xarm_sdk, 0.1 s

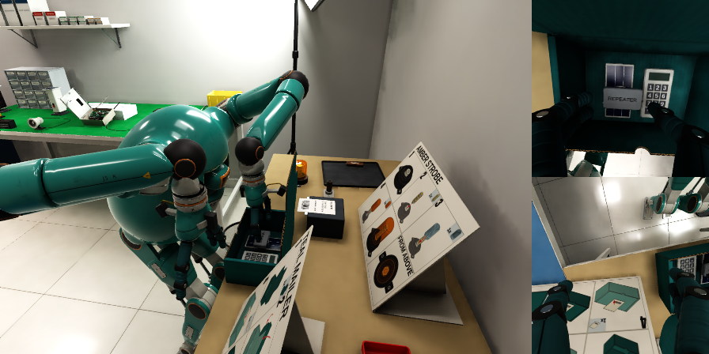R 328 -394 165, 0 0 -100, -2 100 0, 126, tips 0 -75 146, 12 74 147, -12 74 147. L 357 -131 77, 10 3 -99, 17 -99 -1, 74, tips 0 46 145, 12 -45 147, -12 -45 146. Base. Camera 622 -780 615, -31 82 -48, 94 35 -2
right.set_servo_cartesian([328.4, -394.1, 164.7, -179.8, 0.0, -179.1])
right.set_gripper_position(850)
right.move_thumb(0.0, -74.9, 145.6)
right.move_index(11.5, 73.5, 146.6)
right.move_middle(-11.5, 73.7, 146.7)
left.set_servo_cartesian([357.2, -131.0, 76.7, -179.2, -6.0, 9.5])
left.set_gripper_position(499)
left.move_thumb(0.0, 46.4, 145.4)
left.move_index(11.5, -44.9, 146.5)
left.move_middle(-11.5, -44.7, 146.5)
base.move(0.0, 0.0, 0.0)

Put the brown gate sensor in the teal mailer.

right.set_servo_cartesian([328.3, -394.0, 165.1, -179.8, 0.1, -179.2])
right.move_index(11.5, 73.6, 146.6)
right.move_middle(-11.5, 73.6, 146.8)
left.set_servo_cartesian([347.5, -111.5, 116.0, -179.1, -6.0, 9.4])
left.set_gripper_position(433)
left.move_thumb(0.0, 38.4, 145.4)
left.move_index(11.5, -36.9, 146.5)
left.move_middle(-11.5, -36.7, 146.4)
